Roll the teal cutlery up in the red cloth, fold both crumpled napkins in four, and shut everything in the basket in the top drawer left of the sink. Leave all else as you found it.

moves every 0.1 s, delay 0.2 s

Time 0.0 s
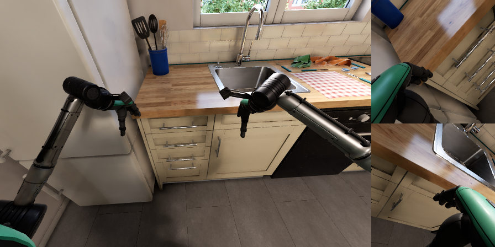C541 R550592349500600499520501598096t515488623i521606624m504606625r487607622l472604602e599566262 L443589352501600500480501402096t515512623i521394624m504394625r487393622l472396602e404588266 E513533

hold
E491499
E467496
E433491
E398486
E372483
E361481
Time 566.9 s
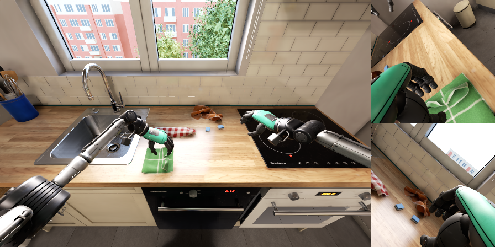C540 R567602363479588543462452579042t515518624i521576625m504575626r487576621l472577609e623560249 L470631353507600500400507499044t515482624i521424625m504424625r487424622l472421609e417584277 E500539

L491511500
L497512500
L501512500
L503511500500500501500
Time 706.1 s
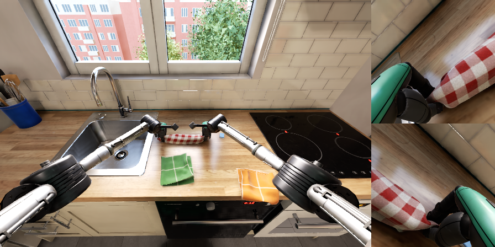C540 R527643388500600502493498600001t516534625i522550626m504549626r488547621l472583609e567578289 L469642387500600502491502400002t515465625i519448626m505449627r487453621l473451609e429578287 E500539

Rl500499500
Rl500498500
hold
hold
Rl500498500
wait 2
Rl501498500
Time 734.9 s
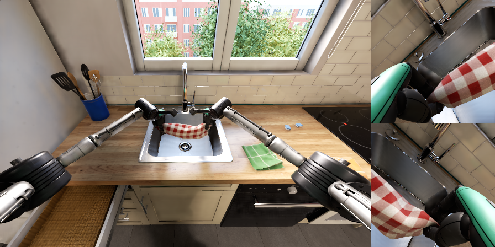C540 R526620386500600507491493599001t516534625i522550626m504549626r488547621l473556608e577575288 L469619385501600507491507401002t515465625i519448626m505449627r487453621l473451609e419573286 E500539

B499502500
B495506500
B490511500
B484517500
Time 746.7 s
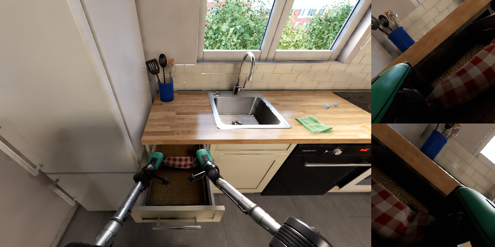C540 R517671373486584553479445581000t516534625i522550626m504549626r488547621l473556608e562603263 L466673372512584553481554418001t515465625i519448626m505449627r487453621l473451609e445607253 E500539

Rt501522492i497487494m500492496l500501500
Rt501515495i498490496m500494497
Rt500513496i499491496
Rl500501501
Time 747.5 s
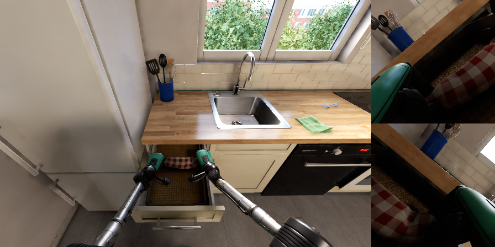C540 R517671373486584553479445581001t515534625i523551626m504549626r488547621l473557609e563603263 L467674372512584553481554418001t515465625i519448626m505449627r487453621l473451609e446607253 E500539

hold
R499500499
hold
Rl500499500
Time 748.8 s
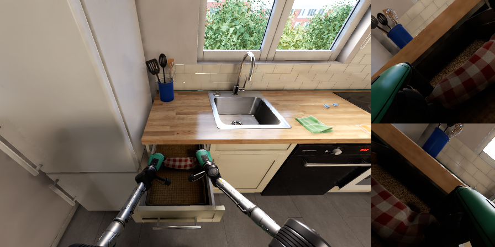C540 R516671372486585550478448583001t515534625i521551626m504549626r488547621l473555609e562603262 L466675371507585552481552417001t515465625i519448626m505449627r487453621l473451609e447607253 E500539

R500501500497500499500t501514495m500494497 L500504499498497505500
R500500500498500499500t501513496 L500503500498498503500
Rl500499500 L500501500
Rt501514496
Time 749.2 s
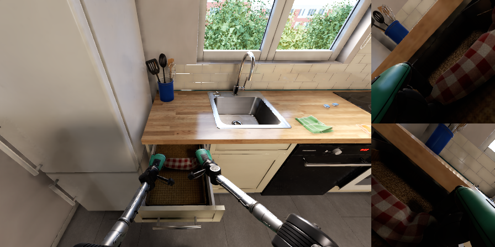C540 R516671372488588546477452585001t515534625i521550626m504549627r488547621l473554609e564602264 L466677371497587549481548414001t515465625i519448626m505449627r487453621l473451609e450607253 E500539

hold
hold
Rl500499500
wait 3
Rl500499499
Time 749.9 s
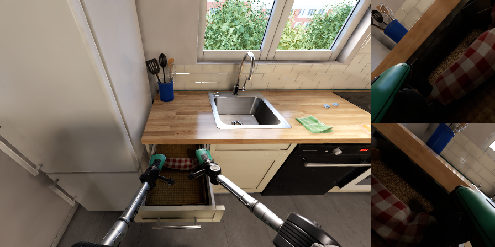C540 R516671372488588546477453585001t515533625i521550626m503548626r488547621l473552610e565601265 L466677371497587549481547414001t515465625i519448626m505449627r487453621l473451609e449607254 E500539

Rt501512496i499493497m501497498r500501500l499500500 L500498501t502476491i501516494m500508496r500499501l499499501
R500499500498500500500t500502499i500505501m500509500r499511502l496510502 L500496503499500501500t501490496i502502499m499496499r499490502l496489503
R500499500495500499500t500485500i500520502m500523501r497529503l497519502 L501497502496500501500t500513500i501479502m499477500r498474502l498475502e466495510
R500498500493501498500t500476500i500534501m500536501r499535501l499529500 L501499500493500502500t499526500i499470500m500469498r499466500l499471500e459491516
R499499499491501498500t500477499i499524499m500526499r501524499l501523499 L499502497491500502500t499529500i499473499m501474499r501478499l503474498
R499499499492500498500t500487500i500515498m501514498r502510498l501515498 L500500498492500502500t500517500i499484498r502491498l502487498
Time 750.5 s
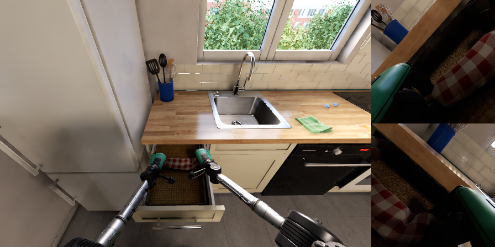C540 R516671372488589543476455586010t515532625i521557627m504558627r487560623l470561611e567600267 L466676372496588547480546413007t516465624i522444627m503441627r486442623l470440612e443606256 E500539

R501499500494500498500i500505498r501504498l502507499 L501500499494501501500r502495499l501493499
Rt500498500r500502499 L501500499496501501500l500497499
L500500500t501503500
hold
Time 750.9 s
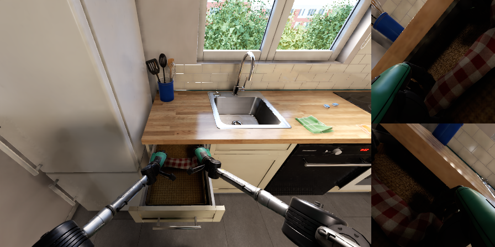C540 R516671372491594534476465591059t515509625i521583626m504584626r487584622l472585610e570595272 L466676371494592538479536409059t515490625i521416626m504416626r487419622l472415610e433603261 E500539

Lt500502499
hold
hold
hold
hold
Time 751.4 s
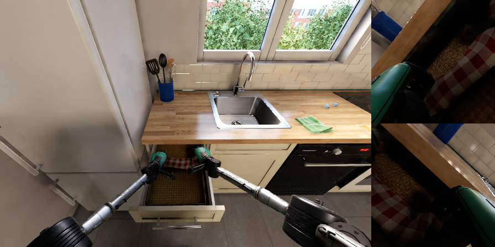C540 R516671372491594533476466591060t515509624i521584625m504585626r487585622l473587610e570595273 L466676371493593536478534408061t515492624i521415626m504415626r488416622l472413609e432602262 E500539

hold
hold
Lt500500501
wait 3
R500498499 L500498500
R500495499 L500495499500500499500t501500500
R500491499 L500491499500500498500
R500487498499500500500 L500487498499500498500t500499500
R499485497 L500484498499500498500
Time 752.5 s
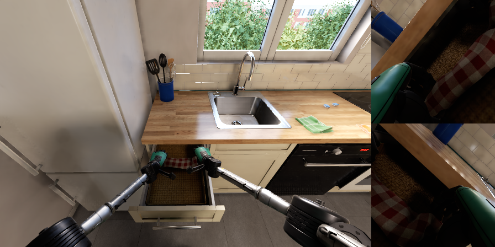C540 R516670371491594533476466591060t515509624i521584625m504585626r487585622l473587610e571595272 L466675371494593536478534408061t515492625i521415626m504415626r488416622l472413609e432602261 E500539

R500484497499499500500 L500483498499501498500
R500483497499499500500 L500482498499501498500
R502481497 L499479498499501497500
R503477496499500500500 L498475496498501497500
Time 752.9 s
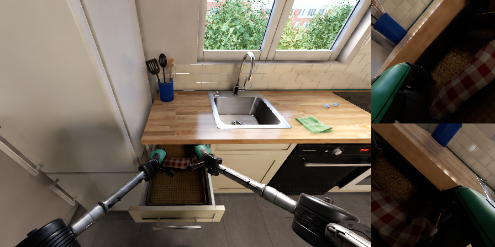C540 R516664371491594532476467591060t515509624i521584625m504585626r487585622l473587610e576593273 L466670370497594535479534408061t515491625i521415626m504415626r488416622l472413609e426601260 E500539

R505472495 L495470495498501496500
R507468493499500500500e524485502 L494464494498501496500
R509466492 L492461492498501496500
R512465491499500500500 L490460491498502496500e468482497
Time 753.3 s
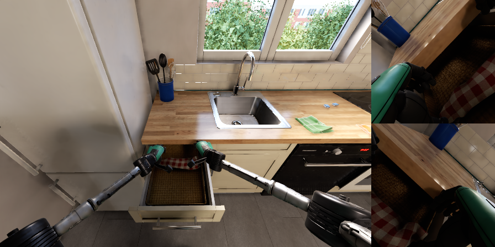C540 R517655369491595531475468591061t515509624i521584625m504585626r487585622l473587610e583590273 L465660368501594533479533408061t515491625i521415626m504415626r488416622l472413609e418598259 E500539

R515466490 L488461490499501497500e469481496
R519467488500501500500 L485463489500500498500
R523469487 L484465487
R525470486500501500500 L482465486501499499500
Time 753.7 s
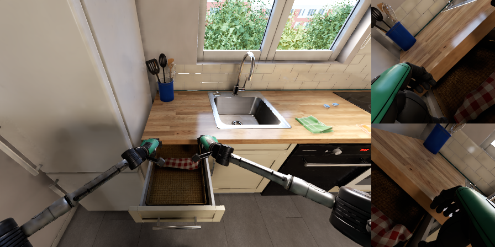C540 R521643366491595531476468592061t515509624i521584625m504585626r487585622l473587610e593583272 L462646365506595531479532408061t515491625i521415626m504415626r488416622l472413609e405592258 E500539

R526469487501501500500 L482465486
R525471487501502500500 L482467487501498500500
R522474488 L483471489
R517480491500501500500 L488478492501499500500
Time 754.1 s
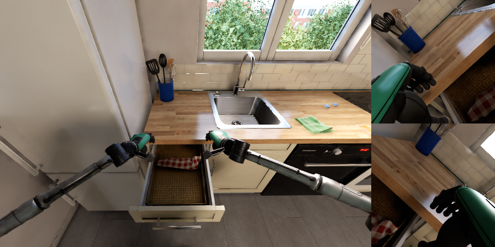C540 R532629360492594532477467592061t515509624i521584625m504585626r487585622l473587610e605577267 L455630359507594533481534408061t515491625i521415626m504415626r488416622l472413609e395585253 E500539

R511487495 L492485495
R505494498 L496493497
hold
hold
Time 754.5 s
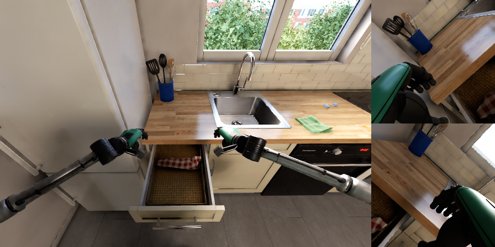C540 R539620357492594533479466592061t515509624i521584625m504585626r487585622l473587610e612571262 L450620355507594534482535408061t515491625i521415626m504415626r488416622l472413609e389580249 E500539

hold
B500497500
B502489500
R501500500501500501500 B504477501
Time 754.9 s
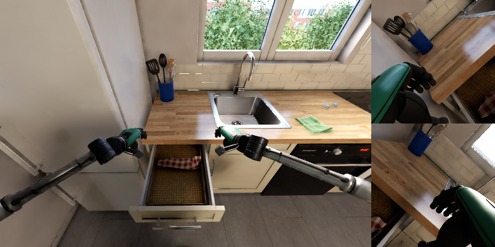C540 R539620356492594533478467592061t515509624i521584625m504585626r487585622l473587610e612571262 L449620355507594534482535408061t515491625i521415626m504415626r488416622l472413609e388579249 E500539

L504499501 B507465501
R507502501500500501500 B508454501
B510446500
B510441501
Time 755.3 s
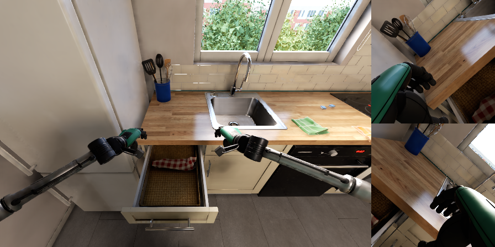C540 R540619357492594534479466591061t515509624i521584625m504585626r487585622l473587610e612571262 L450620355507594534483535408061t515491625i521415626m504415626r488416622l472413609e388579249 E500539

B511439501
B510440501
B510445501
B508452501
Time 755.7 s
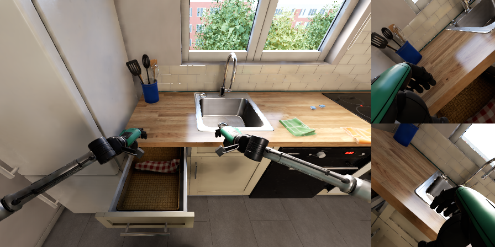C540 R539620356492594533479466592061t515509624i521584625m504585626r487585622l473587610e609571261 L449620355507594534482535408061t515491625i521415626m504415626r488416622l472413609e385579249 E500539

B507461501
B505473500
B503486500
B503493500
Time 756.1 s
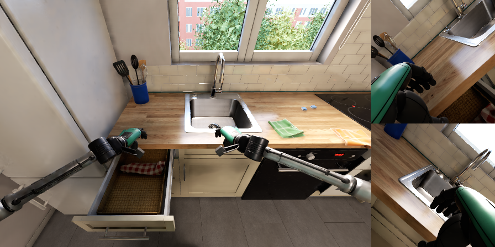C540 R539620356491594533479466592061t515509624i521584625m504585626r487585622l473587610e609571261 L449619355506594534482535408061t515491625i521415626m504415626r488416622l472413609e385579249 E500539

R494498499 B507492501
B514485500
B521477500
B527470500
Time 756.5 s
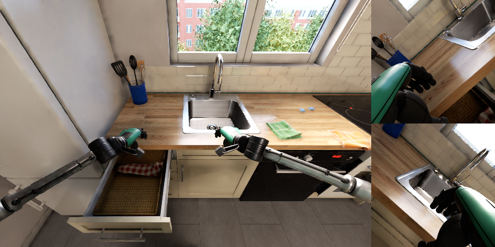C539 R540619357492594534478466591061t515509624i521584625m504585626r487585622l473587610e613571262 L450620355507594534483535408061t515491625i521415626m504415626r488416622l472413609e389579250 E500539

B533465501
B537460500
B540457500
B542455501
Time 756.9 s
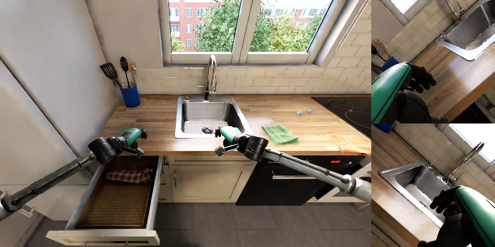C540 R539620356492594533479466592061t515509624i521584625m504585626r487585622l473587610e610571260 L449619355507594534482535408061t515491625i521415626m504415626r488416622l472413609e386579247 E500539

B543454501
B543454501
B541455500
B538459500
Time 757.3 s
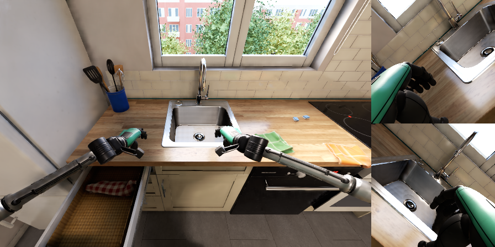C540 R539620356492594533479466592061t515509624i521584625m504585626r487585622l473587610e610571260 L449620355507594534482535408061t515491625i521415626m504415626r488416622l472413609e386579247 E500539

B533464500
B528470501
B522476501
B515483500
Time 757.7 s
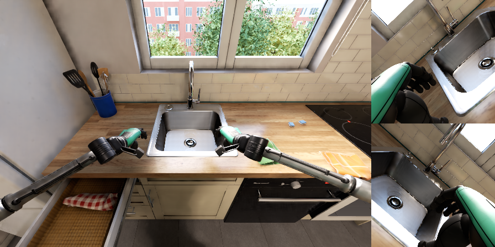C540 R539620356492594533479466592061t515509624i521584625m504585626r487585622l473587610e610571260 L449620355506594534482534408061t515491625i521415626m504415626r488416622l472413609e386579247 E500539

B508491500
B503495500
B500495500
B499489500
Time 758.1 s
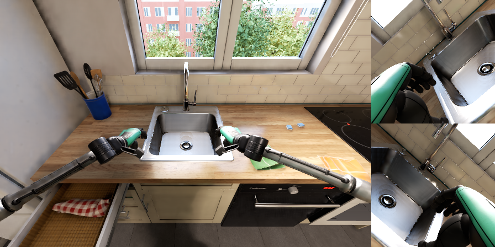C540 R539620356492594533479466592061t515509624i521584625m504585626r487585622l473587610e611571261 L449620355506594534482534408061t515491625i521415626m504415626r488416622l472413609e387579248 E500539

B499484500
B500478500
B499472499
B499466500
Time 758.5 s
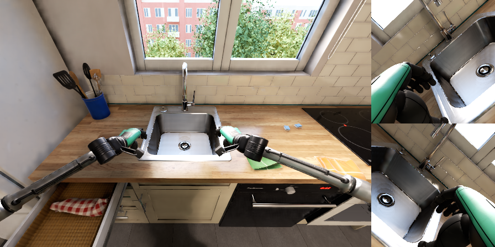C540 R540619356492594533479466592061t515509624i521584625m504585626r487585622l473587610e612571262 L450620355507594534482535408061t515491625i521415626m504415626r488416622l472413609e388579249 E500539

B499462500
B499458500
B498454500
B498450500
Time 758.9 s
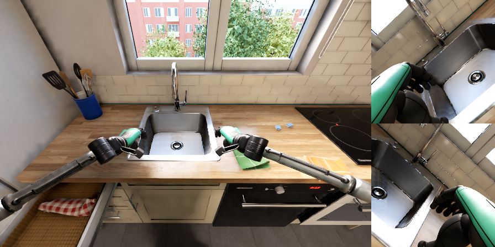C540 R539620356492594533479466592061t515509624i521584625m504585626r487585622l473587610e610571262 L449620355507594534482535408061t515491625i521415626m504415626r488416622l472413609e386579249 E500539

B499447500
B499443499
B498441500
R501500500 B498439500
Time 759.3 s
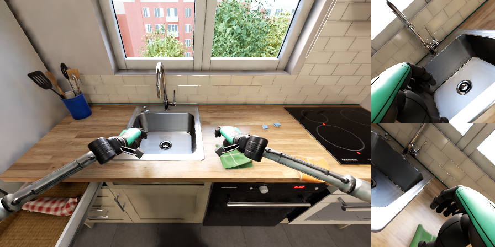C540 R539620356492594533479466592061t515509624i521584625m504585626r487585622l473587610e610571262 L449620355507594534482535408061t515491625i521415626m504415626r488416622l472413609e386579249 E500539

B498438500
B499437499
B498437500
B498437500
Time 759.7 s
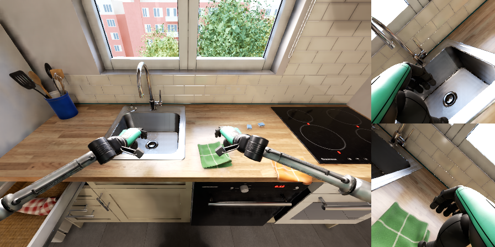C540 R539620356492594533479466592061t515509624i521584625m504585626r487585622l473587610e609571262 L449620355507594534482535408061t515491625i521415626m504415626r488416622l472413609e385579249 E500539

B498438500
B499439499
B499441500
B498444500
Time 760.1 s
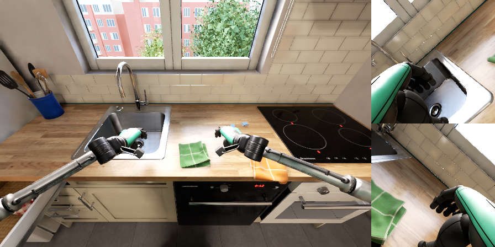C540 R539620356492594533479466592061t515509624i521584625m504585626r487585622l473587610e609571262 L449620355507594534482535408061t515491625i521415626m504415626r488416622l472413609e385579249 E500539

B498447500
B499450499
B499454500
B499458500
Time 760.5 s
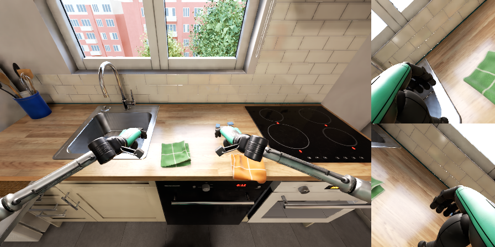C540 R539620356492594533479466592061t515509624i521584625m504585626r487585622l473587610e609571262 L449620355507594534482535408061t515491625i521415626m504415626r488416622l472413609e385579249 E500539

B499462500
B499467500
B499473500
B499478500
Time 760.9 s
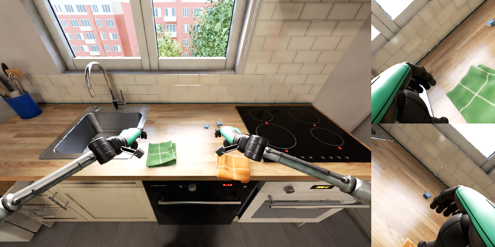C540 R539620356492594533479466592061t515509624i521584625m504585626r487585622l473587610e610571262 L449620355506594534482535408061t515491625i521415626m504415626r488416622l472413609e386579249 E500539

B500484500
B500490500
hold
hold
